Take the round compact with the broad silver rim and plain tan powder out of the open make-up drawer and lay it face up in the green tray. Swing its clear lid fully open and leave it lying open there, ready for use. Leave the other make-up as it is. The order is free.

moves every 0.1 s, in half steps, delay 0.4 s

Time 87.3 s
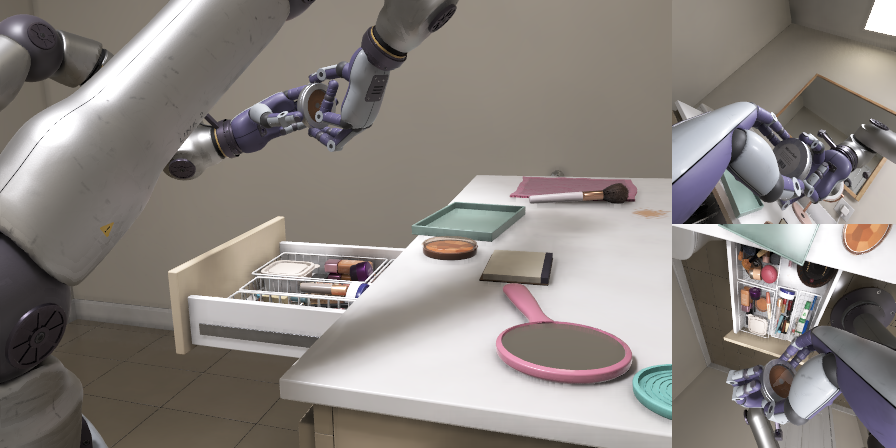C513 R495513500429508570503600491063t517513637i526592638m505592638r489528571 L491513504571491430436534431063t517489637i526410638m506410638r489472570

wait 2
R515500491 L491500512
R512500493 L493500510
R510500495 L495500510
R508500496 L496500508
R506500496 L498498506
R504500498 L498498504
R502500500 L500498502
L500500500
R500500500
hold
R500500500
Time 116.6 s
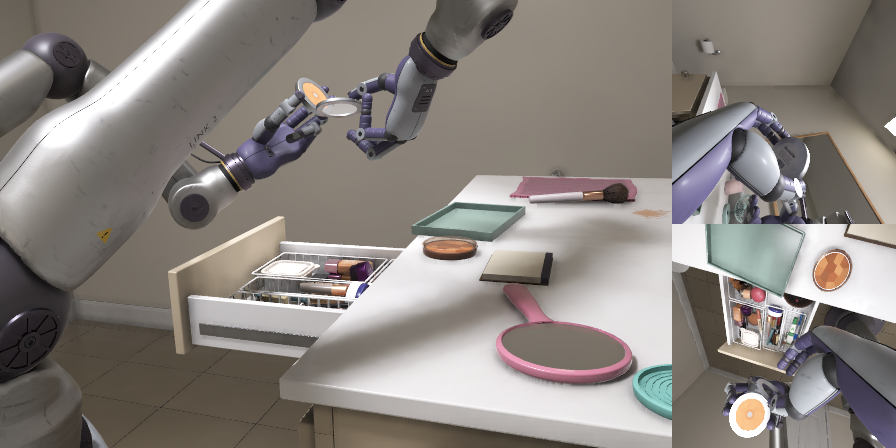C513 R510517487429509570504599491040t516523637i525580638m506579638r489531589 L491510505567435464450497413064t518489637i526409638m506409638r489472571

hold
R514490493 Lt499483498
R529480484
R540478472
R542484468
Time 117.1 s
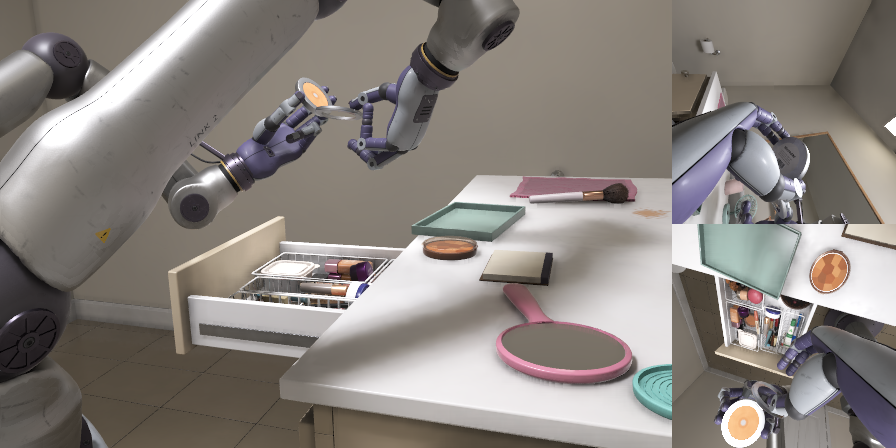C513 R510520485429509570504599490040t516523637i525580638m506579638r489531589 L491510505567435464450497413064t518489637i526409638m506409638r489472571

R527492479
R508498492
hold
hold
hold
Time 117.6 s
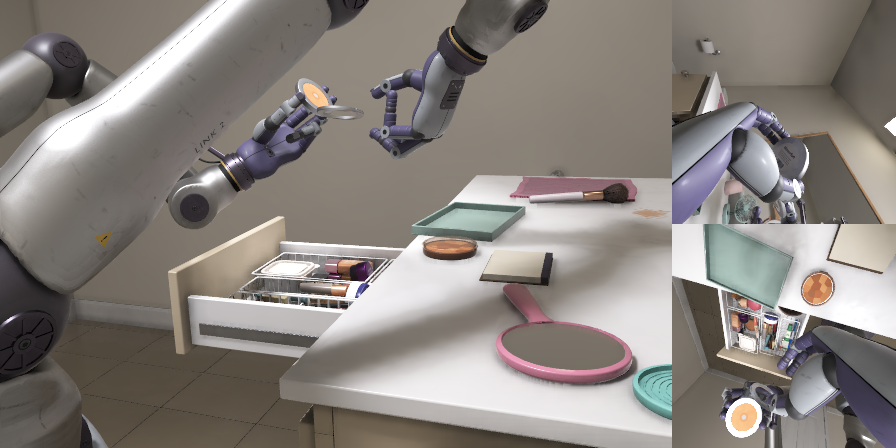C513 R518515480429510570504599490040t516523637i525580638m505579638r489531589 L491510505567435464450497413064t516489637i526409638m505408638r489472571

Rt500496501i500505502m500497499
Rt500486502i502516503m500485493 Lt502483499m500508498
Rt500474500i502527501m500467477
Rt500471498i502527498m500465468
Rt500478497i502519497m500477476
Rm500491488
Rm500494490
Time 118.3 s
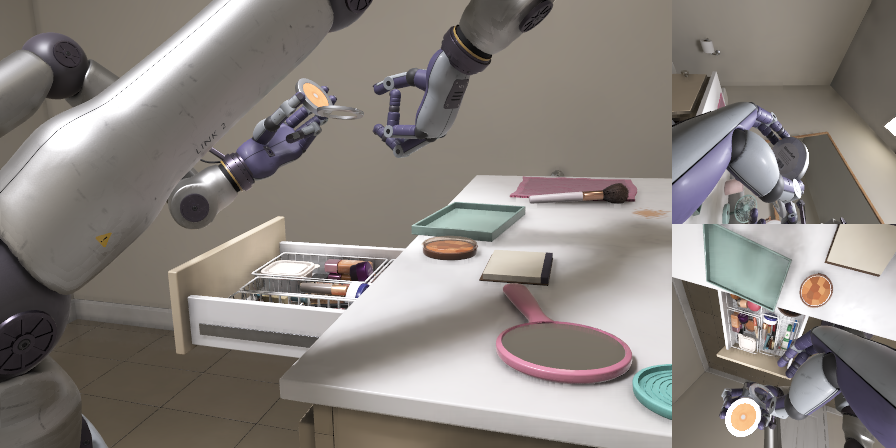C513 R519515479429509570504599490049t516514639i526590640m506570634r489531589 L491510505567435464450497413064t516489637i526409638m506409638r489472571

hold
R498498502500500498500t500502501i499495501m500497494
R492488506499494488500t500504501i499493501 L494500494
R483478511499486476500 L487500485
R479476513502482472500t501504501i500496500 L485500483
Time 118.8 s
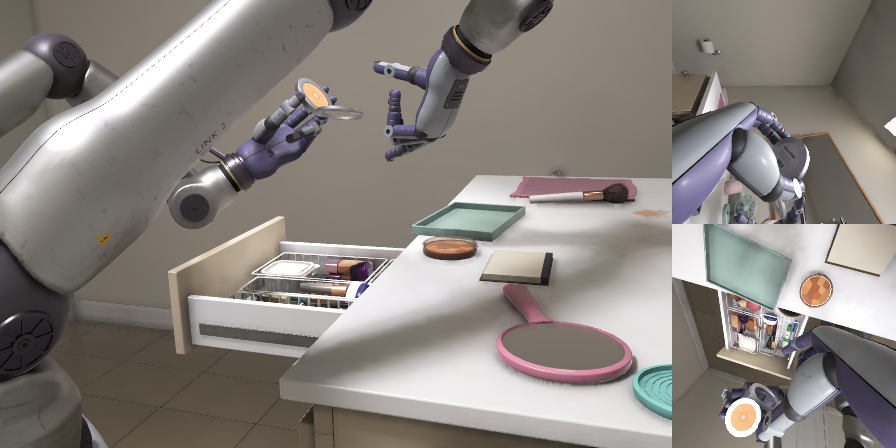C513 R519515479429509570504599490071t516488636i528614637m506538602r489531589 L491510505567435464450497413064t517489637i526409638m506409638r489472571

R479476513502484472500 L485500483
R477476513500484472500t500502500 L485500483
R477474513500484472500 L487498485
R477476513502482470500 L493498490
R475476513502482470500t500499500i500499500
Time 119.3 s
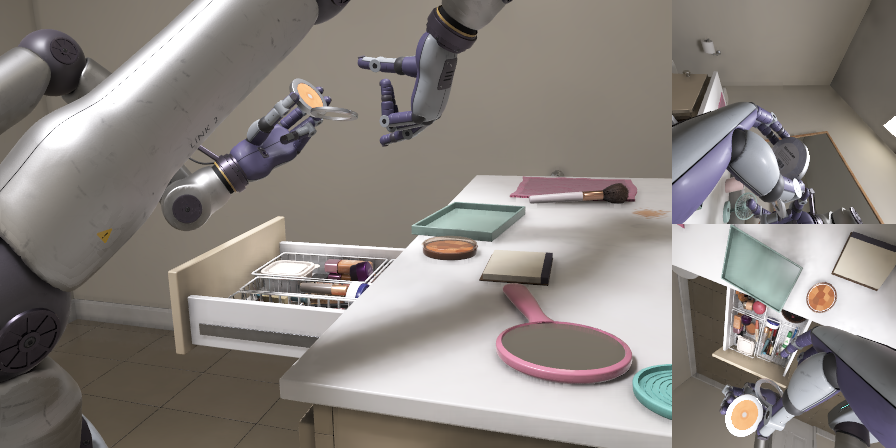C513 R515512481425522562522597492062t517493637i528606638m506536599r489531589 L489511502567435464450497413064t517489637i526409638m505409638r489472571

R477476513500484472500t500506501i499493501m500499497r500500497
R477474513502484472500t500502500i500499500m500500499r500500499
R475476513502484472500t500507501i500495501m500499498r500499498
R473480515501484474500t500498499i500505499m500501502r500500501
R471488518501488478500
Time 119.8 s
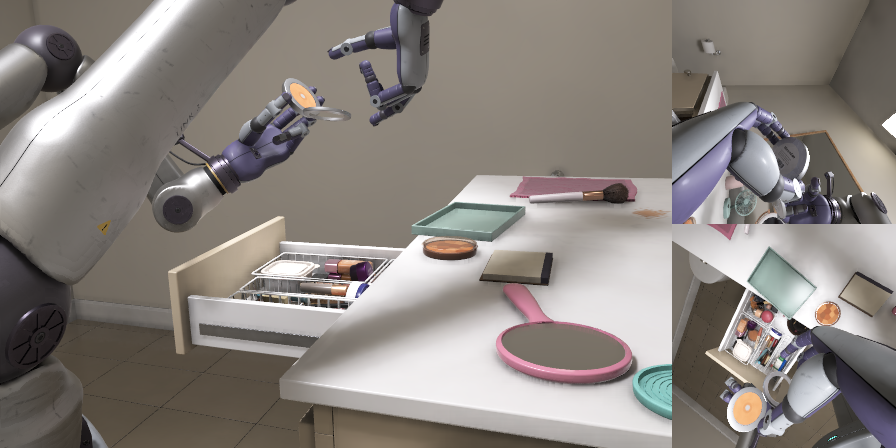C513 R509506484425543550548588498060t516494637i527605638m505536599r489531588 L486510499567435464450497413064t517489637i526409638m505409638r489472571

R469498520499492484500
R463510526
R458524530500498498500t500499500r500500501
R463526526
R469522518
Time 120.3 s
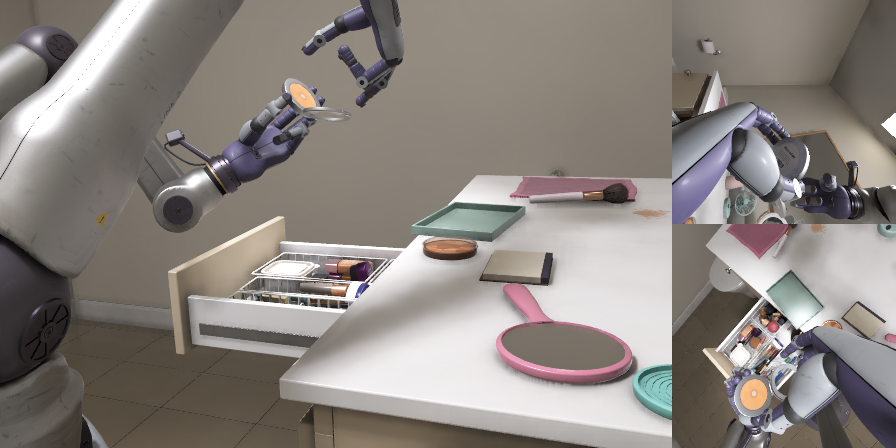C513 R502501488430559540567574507058t516497637i527606638m505537598r489530587 L486510499567435464450497413064t517489637i526409638m505409638r489472571

R473520515
R479518513
R488512507
hold
R500500500
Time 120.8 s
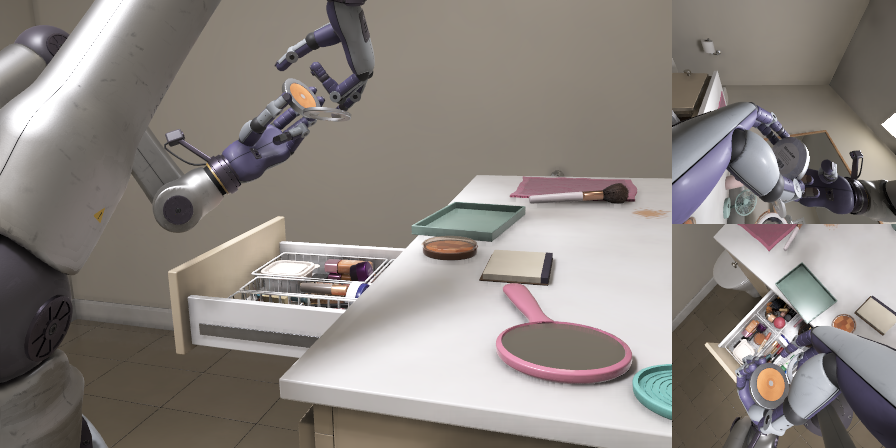C513 R492507494431561539569572508060t516495637i528606638m505537599r489530588 L486510499567435464450497413064t517489637i526409638m505409638r489472571

hold
hold
R498498502498502498500
R498496504496504496500
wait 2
R500500500
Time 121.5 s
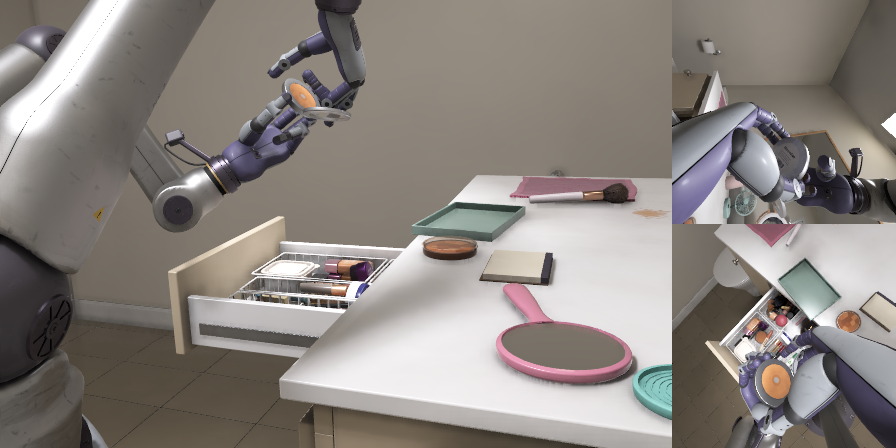C513 R490509495431561539569572508060t516495637i528606638m506537599r489530588 L486510499567435464450497413064t517489637i526409638m505409638r489472571

hold
Rt500502500i500496500
Rt500504500i499494500
Rt500504500
Rt500504500i499495500
Rt500504500i500494500
Rt500504500i500494500
Rt500504500i500495500
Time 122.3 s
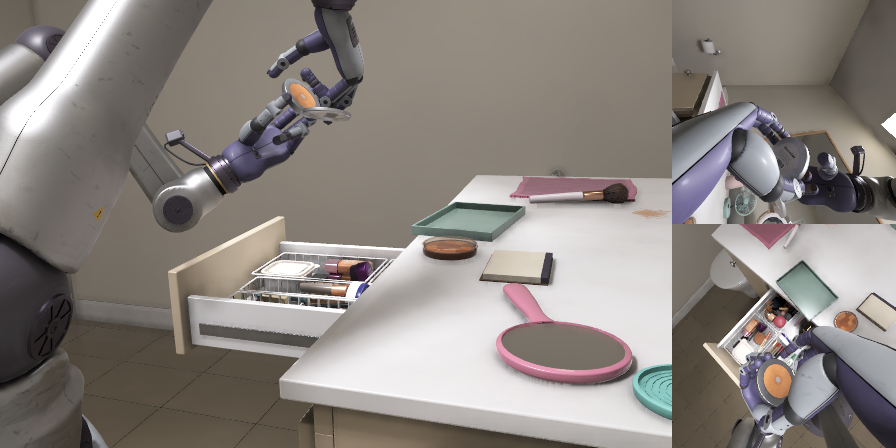C513 R489509496433563539570571506056t517497637i527603638m506537599r489530588 L486510499567435464450497413064t517489637i526409638m506409638r489472571

Rt500504500i500495500
Rt500504500i500495500
Rt500504500i500499500
Rt500504500i500501500
Rt500504500i500501500
hold
Rt500503500
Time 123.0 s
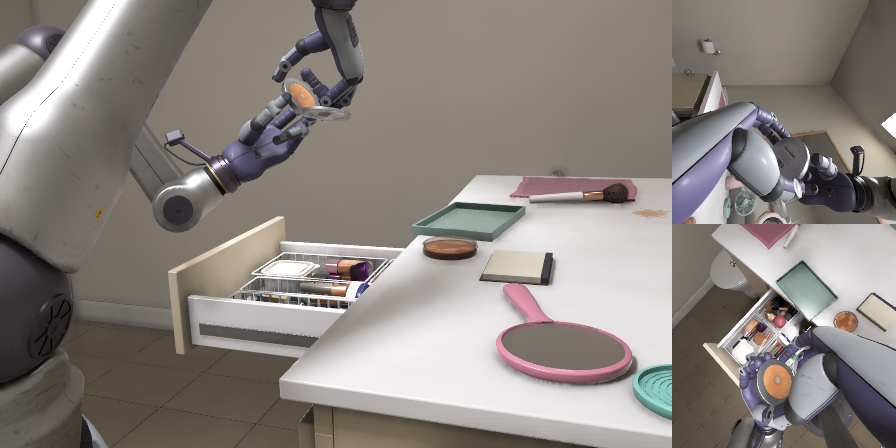C513 R490509496433563539570571506041t517507637i526593638m506537599r489530588 L486510499567435464450497413064t517489637i526409638m505409638r489472571

Rt500500499i500498500
Rt500504500i499493500m500499498r500500498
Rt500508500i499489500m500498495r500498495
Rt500510500i499489500
Rt501511499i499488499m500498495r500499495
Rm500498495r500499495
Rm500498495r500499495
Rm500498495r500499495
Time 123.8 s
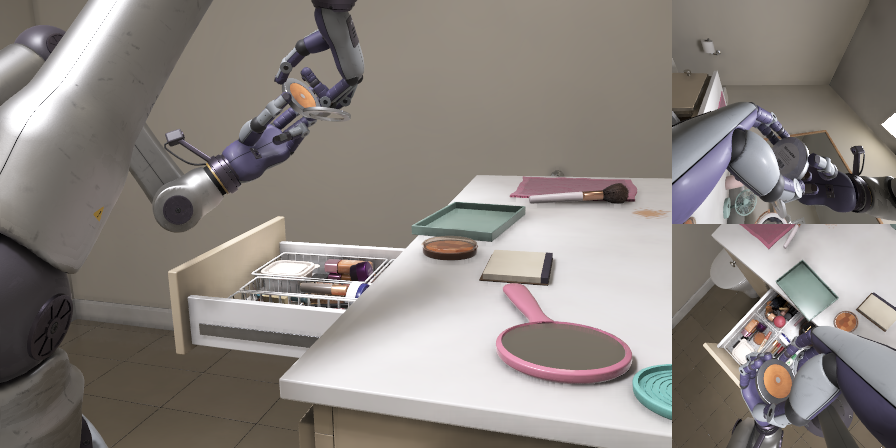C513 R489509496433563539570571506037t516511637i526593638m505536597r489530586 L486510499567435464450497413064t517489637i526409638m506409638r489472571

Rm500499495r500499495
Rm500499495r500499495 Lt500487499i500507499m500506499
Rm500499495r500500495 Lt500496500i500502500m500502500
Rm500499495r500500496 Lt500501500i500499500m500499500
Lt500501500i500499500m500499500
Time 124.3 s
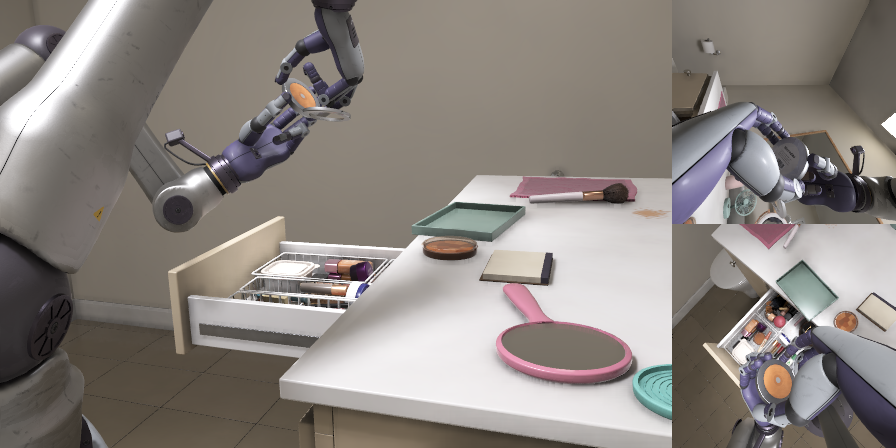C513 R489509496433563539570571506035t516511637i526592638m506533589r489528579 L486510499567435464450497413064t517489637i526409638m506409638r489472571

Rm500500496r500500498 Lt500501500i500498500m500498500
Lt500502500i500497500m500497500
Lt500505500i501494500m500494500r500500503
Lt500509500i501491500m500491500r500499509
Lt500506500m500493500r500499512
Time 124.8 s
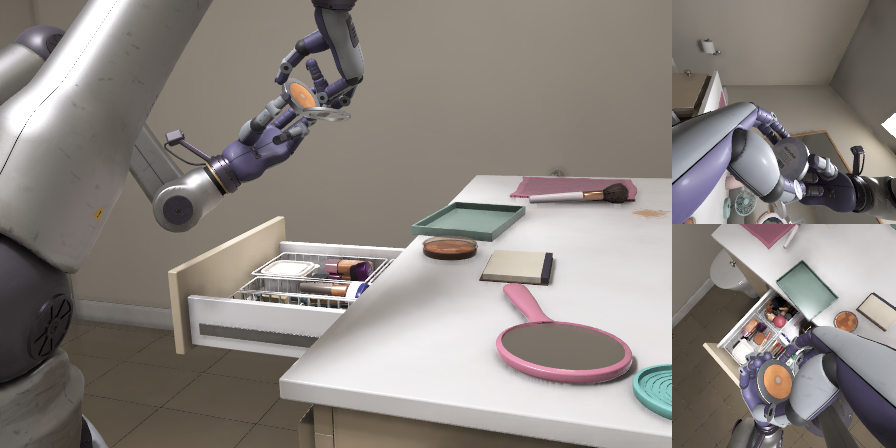C513 R489509496433563539570571506034t516511637i526592638m505531581r489527572 L486510499567435464450497413068t517492637i526408638m505407638r489472571

Lr500499512
Lr500498509
hold
hold
R517486491 L486510507
